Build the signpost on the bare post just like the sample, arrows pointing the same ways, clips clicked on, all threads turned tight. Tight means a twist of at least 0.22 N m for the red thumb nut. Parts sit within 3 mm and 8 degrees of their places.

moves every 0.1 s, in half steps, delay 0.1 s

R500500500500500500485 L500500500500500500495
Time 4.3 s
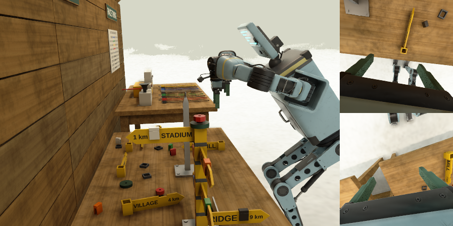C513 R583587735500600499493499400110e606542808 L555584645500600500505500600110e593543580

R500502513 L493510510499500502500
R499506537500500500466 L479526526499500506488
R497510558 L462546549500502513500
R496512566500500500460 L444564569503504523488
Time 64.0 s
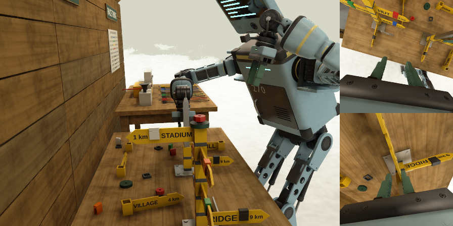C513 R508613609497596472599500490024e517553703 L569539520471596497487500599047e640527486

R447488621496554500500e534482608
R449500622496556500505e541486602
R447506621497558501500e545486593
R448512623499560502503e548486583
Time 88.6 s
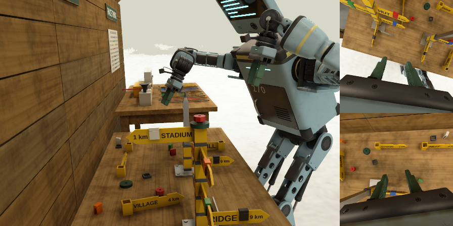C513 R487577630452587486473500596044e519524713 L569539520471596497487500599047e640527486

B504506500
B507510500
B509513500
B511516500
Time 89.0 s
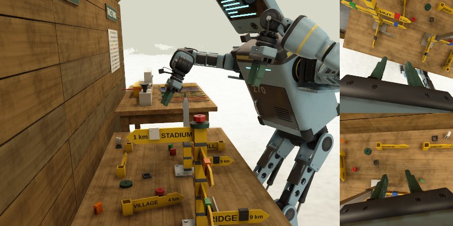C513 R486577625452587486473500596044e518524709 L568539515471596496487500599047e639527481

B512519500
B514522499
B516524499
B518527500
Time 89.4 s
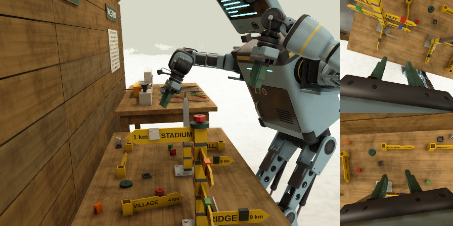C513 R485577615452587487473500596044e517524698 L567539505471596496487500599047e637527470

B519529500
B521531500
B522533500
B523534500
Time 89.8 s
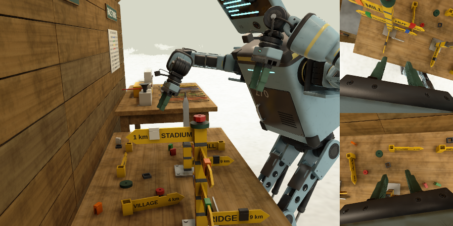C513 R482577599452587487473500596044e514524682 L564539489471596496487500599047e634527454

B524536499
B525537499
B525538499
B526539500
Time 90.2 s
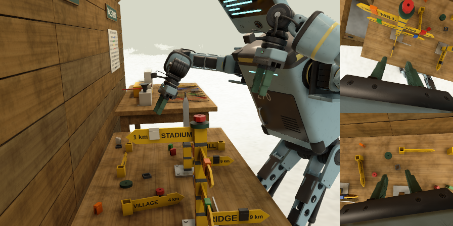C513 R479577580452587487473500596044e511524664 L561539470471596497488500599047e631527435

B526539500
B526539500
B526540499
B526539499
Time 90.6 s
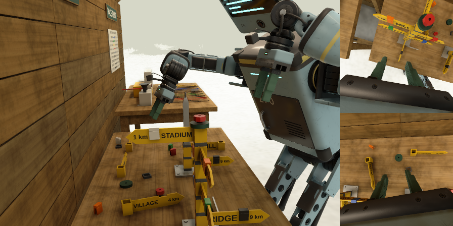C513 R476577560452587487473500596044e508524643 L557539449471596497488500599047e628527415

B526539500
B525538500
B524536499
B523534499
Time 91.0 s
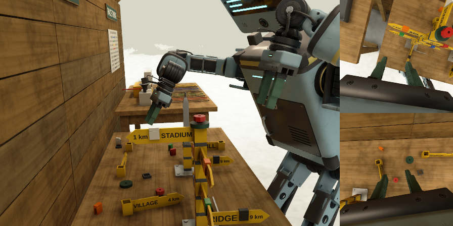C513 R472577540452587487474500596044e505524624 L554539430471596497488500599047e624527396

B522534500
B521532500
B520530500
B518527500
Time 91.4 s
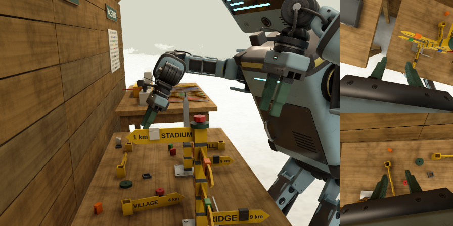C513 R470577524452587487474500596044e502524608 L551539413471596497488500599047e622527379

B517525500
B515522499
B513519499
B511516500
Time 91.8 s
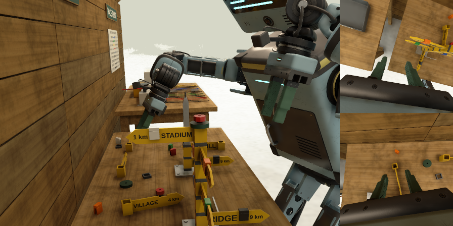C513 R468577513452587487474500596044e501524596 L549539402471596497488500599047e619527368

B509513500
B506510500
B504508500
hold
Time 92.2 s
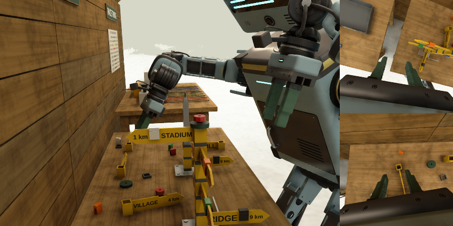C513 R467578507452587487474500596044e500524591 L548539396471596497488500599047e619527362

hold
hold
hold
Re502480496
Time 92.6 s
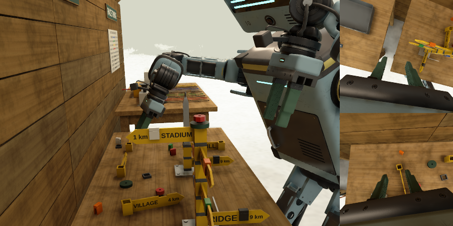C513 R467577507452587487474500596044e500524591 L548539397471596497488500599047e619527362

Re504462495 Le500498500
Re507450490
Re508452493
Re509450489
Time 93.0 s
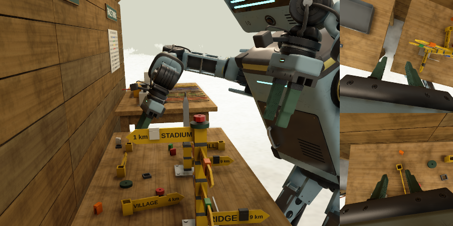C513 R467577507452587487474500596044e501514589 L548539396471596497488500599047e619527362

R500502500e510450487
Re512448483
Re513450482
Re514452480
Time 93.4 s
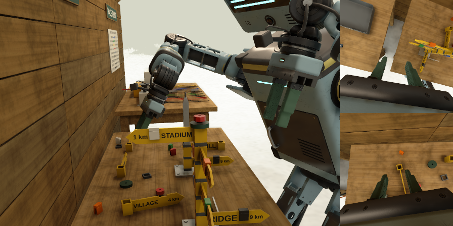C513 R467577507452587487474500596044e503504586 L548539396471596497488500599047e619527362

Re515450476
hold
hold
hold
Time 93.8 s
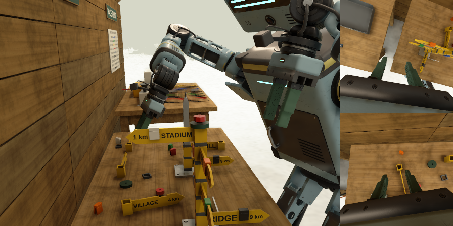C513 R467577507452587487474500596044e505497583 L548539396471596497488500599047e619527362

hold
R500526500e488524501
R500556500e476556504
R497594501e464596506
R495618502e464622507
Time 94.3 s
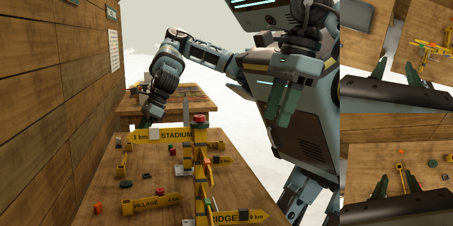C513 R467585507452587487473500596044e501509584 L549539396471596497488500599047e619527362

R497632503e471610496 Le502498501
R497634503499498502500
R498630499e487590485
R498622499e492594483
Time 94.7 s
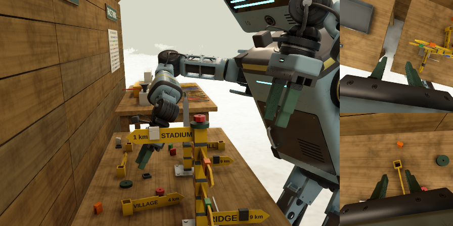C513 R466614508452587487473499596044e496531581 L548539396471596497488500599047e619527362

R497596501e497566488
R499564502e499542484
R500528500e500516496
Re500508496
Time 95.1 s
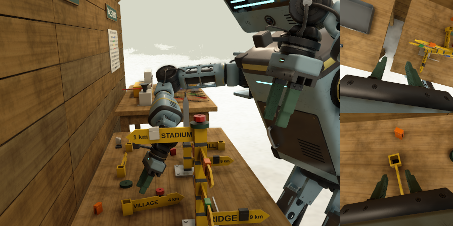C513 R466631508452587487473500596044e495540579 L548539396471596497488500599047e619527362

R498500499
hold
R500504500500500500490
R496520498
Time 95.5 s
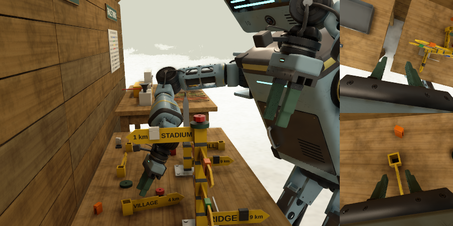C513 R466633508452587487473500596034e495541578 L548539396471596497488500599047e619527362

R492540498498498499491
R490550498
R490550498
R490544498
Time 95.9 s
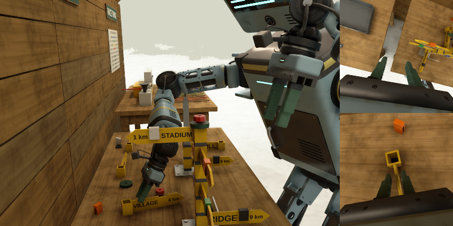C513 R464641507452587486472500596025e496546577 L548539396471596497488500599047e619527362

R492534498
R495520497
R498508499
R500502500
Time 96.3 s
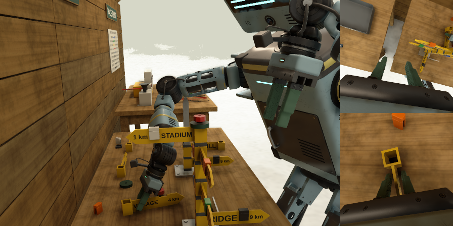C513 R463647507452587486472500596025e496551574 L548539396471596497488500599047e619527362

hold
R500500500500500500475
hold
hold
hold
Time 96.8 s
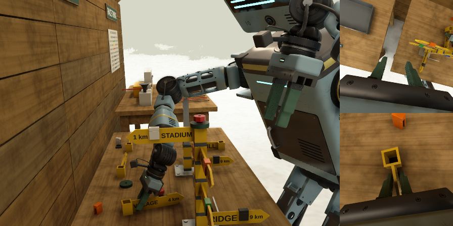C513 R463648507452587486472500596006e496551574 L548539396471596497488500599047e619527362

hold
hold
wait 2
R502476501
R505448503e497464516
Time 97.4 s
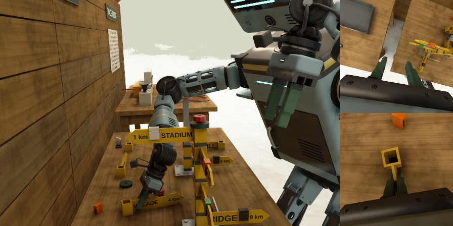C513 R463646507452587486472500596005e496550574 L548539396471596497488500599047e619527362

R500416504e497442525
R491394509501502498500e499430530
R485376513502512490500e502420529
R484372515506524478500e504418520
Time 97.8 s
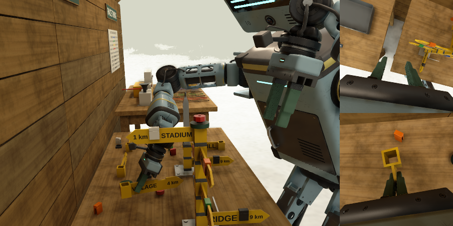C513 R462625509454588488475501597005e496535581 L548539396471596497488500599047e619527362

R486368516505538469500e506422507
R492368516504548462500e505430494
R500366515501558463500e505438494
R504362511498568471500e509442491
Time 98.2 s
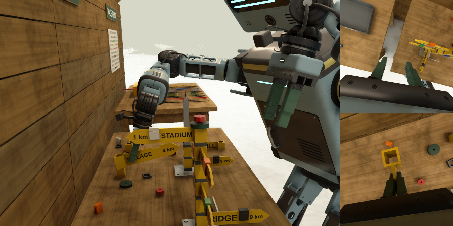C513 R460596512475597501510501600005e497520581 L548539396471596497488500599047e619527362

R508364510497574483500e509444489
R510362507500578496500e513438486
R513364506508580510500e516426470
R515364507520578523500e518422451
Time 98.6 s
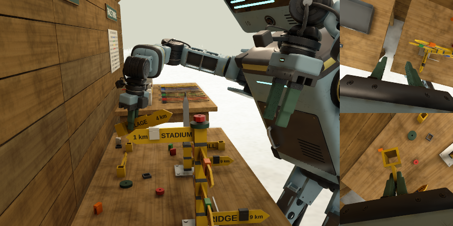C513 R462567514483598512562501579005e500506578 L548539397471596497488500599047e619527362

R519370507530570527500e522422433
R521376503534558527500e526426424
R517402501528540520500e523444436
R512434499517522510500e517466459
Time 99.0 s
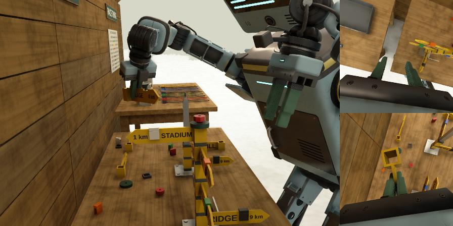C513 R466541515478588541589501546005e505492565 L549539396471596497488500599047e619527362

R504468500509510504500
R502490501
hold
hold
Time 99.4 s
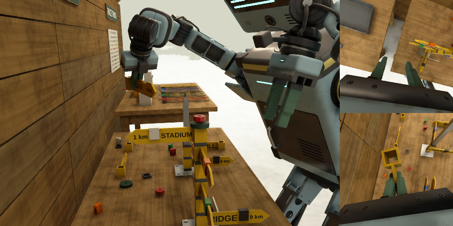C513 R467537515478586546591500542005e506490562 L548539396471596497488500599047e619527362

B500500499
B495501491
B485502476
B475503460
B467505447
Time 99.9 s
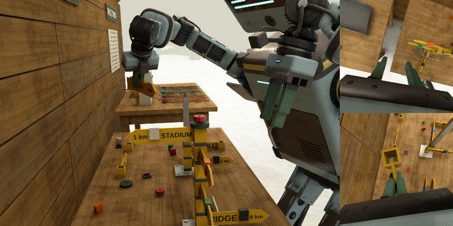C513 R468538520480586546592500540005e510490566 L546539399471596498491499600047e617527363

B461506437
B458507431
B458507431
B462506438
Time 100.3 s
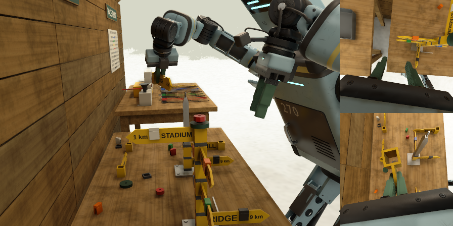C513 R493537555490586549598501520005e546490593 L544539420471596504512500599047e603527371

B468504447
B477503461
B487502476
hold
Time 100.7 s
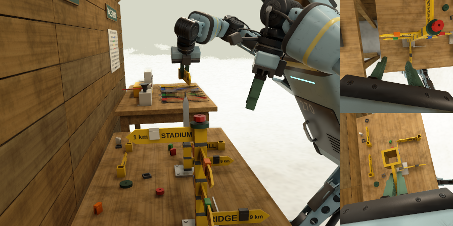C513 R514537575496587550600501506005e568490604 L545539435472596508526500597047e597527376

hold
hold
hold
hold
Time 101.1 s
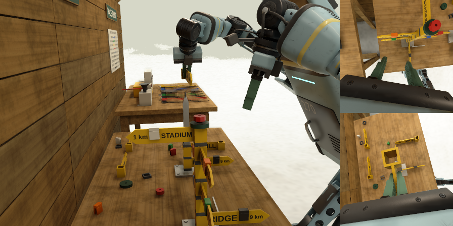C513 R513537576497586550600500505005e568490604 L544539435472596508527500596047e597527376

hold
hold
hold
hold
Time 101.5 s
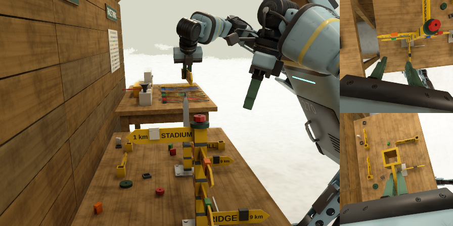C513 R514537576497586550600500505005e568490604 L545539435472596508527500596047e597527376

hold
R500526500
R497550501
R497560503501502498500
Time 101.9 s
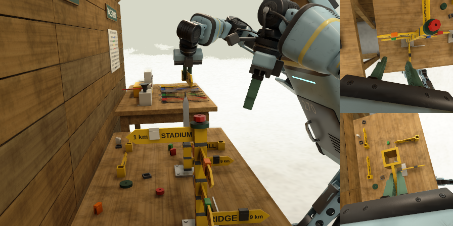C513 R514541576497586550600500505005e568491605 L545539435472596508527500596047e597527376

R497550501
R500530500
hold
R500500500
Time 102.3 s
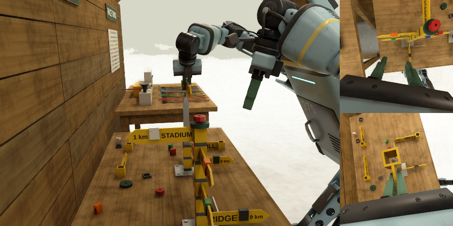C513 R513550576498586551600500504005e565495606 L545539435472596508527500596047e597527376

hold
R499500502497500501500
R497504512496500500500
R497512521493500501500e510502522
R499530517
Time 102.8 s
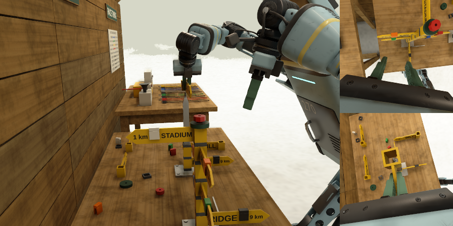C513 R513551578498587548600500504005e566496608 L545539435472596508527500596047e597527376

R499546506
R498556499
R498558499
R500562500498500499500
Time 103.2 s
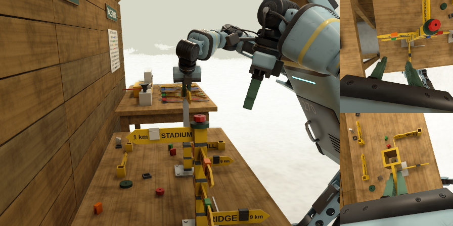C513 R513559579497588547600501504005e565499610 L545539435472596508527500596047e597527376

R500570500e488526501
R498588499e484534497
R498602499e482542496
R498614499e478554494
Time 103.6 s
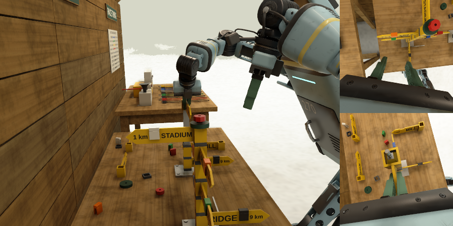C513 R513578579498588547600500504005e561509610 L545539435472596508527500596047e597527376

R498610499e477554487
R498600499
R498588499
R498564499
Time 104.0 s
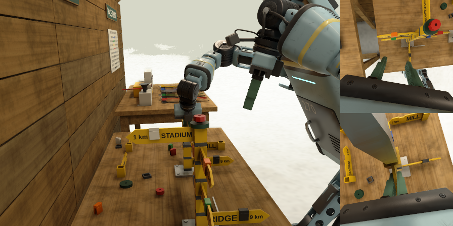C513 R513598579498588547600500504005e557517608 L545539435472596508527500596047e597527376

R498548499
R498536499
R498530499
R498520499
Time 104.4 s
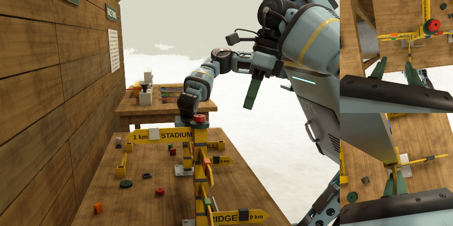C513 R513610579498588547600500504005e556524607 L545539435472596508527500596047e597527376

R498508499
hold
hold
R498502499
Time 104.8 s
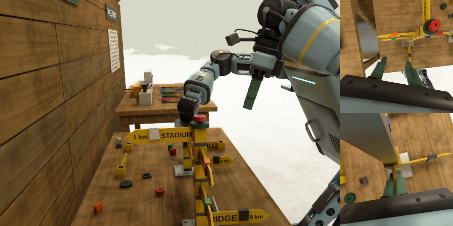C513 R513613579498588547600500504005e555526606 L545539435472596508527500596047e597527376

R498504499500500500519
R498504499
hold
hold
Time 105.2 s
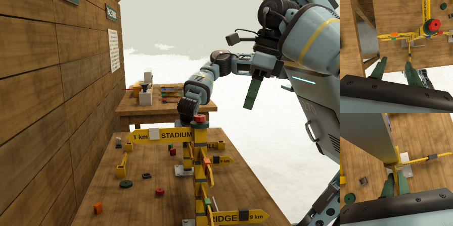C513 R513613579498588547600500504019e555526606 L545539435472596508527500596047e597527376

R501496498
R501480489e501480494
R503462479
R511446472497500501500
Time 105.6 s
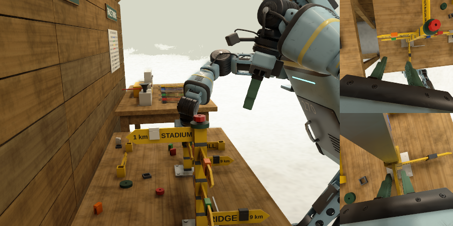C513 R513610578498588547600500504024e555523605 L545539435472596508527500596047e597527376

R526442477492500498506
R557456506485500500500
R587478540480500500511e555476600 Le500498500
R597504567480500500500e571492614
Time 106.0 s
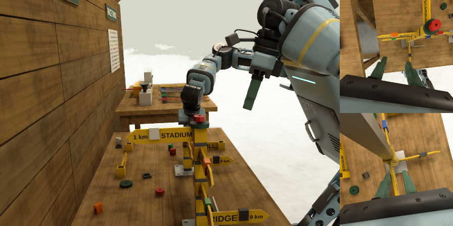C513 R519601575498591542600501504030e558518610 L545539435472596508527500596047e597527376

R589526578481500498511e581518616
R568546586486500498500e583548606 Le500500500
R547560594495500497506e578560589
R525570599504500500500e562558561
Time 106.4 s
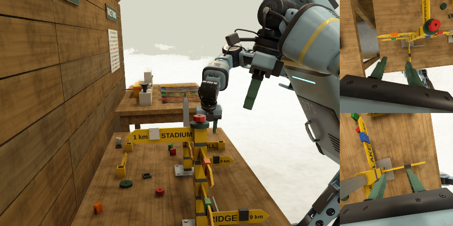C513 R539607593498596528600501504058e579525639 L545539435472596508527500596047e597527376

R512572604513500500500e549556542
R509562605522502501500e538548528
R517552602526502501500e532538521
R519532579522500501500e527524517
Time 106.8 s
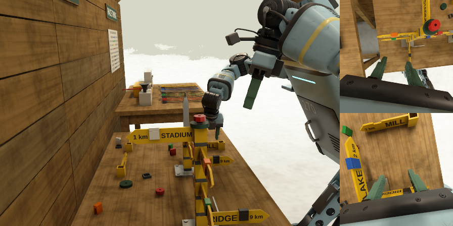C513 R543621616498592539600500504058e588535646 L545539435472596508527500596047e597527376

R516516551513500501500
R509508524506500501500
R504502506
hold
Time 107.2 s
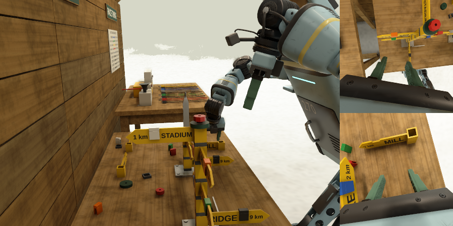C513 R546625625498588547600500504058e591537648 L545539435472596508527500596047e597527376

hold
hold
B500499500
B500497501
B500495502
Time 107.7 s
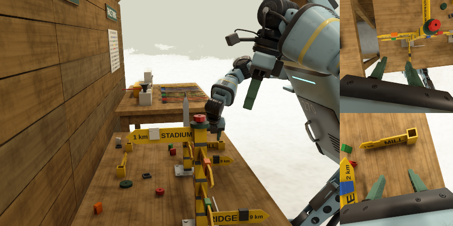C513 R546625625498588547600500504058e591537648 L545539435472596508527500596047e597527377

B500493503
B500490503
B500488504
B501486504
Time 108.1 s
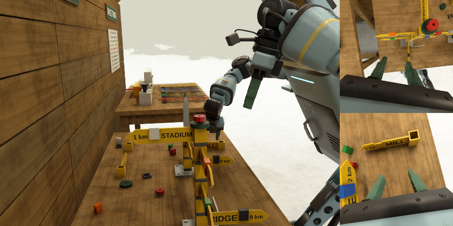C513 R544625628497588547600500505058e590537652 L545539438472596508526500597047e598527380

B501484505
B500483506
B500481507
B500478507
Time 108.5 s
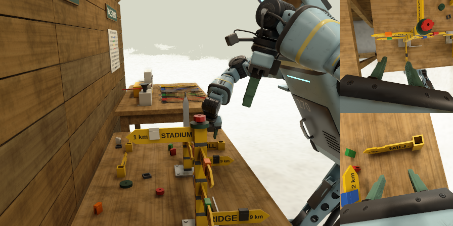C513 R542625634497588547600500507058e587537658 L546539444472596507524500597047e600527387

B501476508
B501475508
B501474509
B500472509
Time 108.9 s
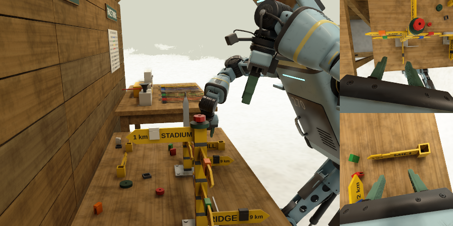C513 R538625642496588547600500509058e583537667 L547539452471596507522500598047e602527396

B500470510
B501469510
B501468511
B501466511
